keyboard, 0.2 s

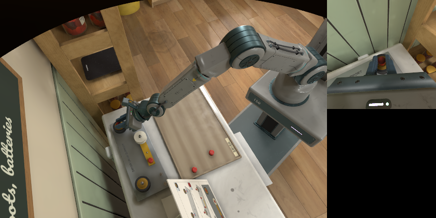R -256 847 428, -80 60 -1, -1 0 100, 20. Base. Camera 919, -7 86 50, 100 8 0

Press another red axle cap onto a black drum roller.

> r1 x20
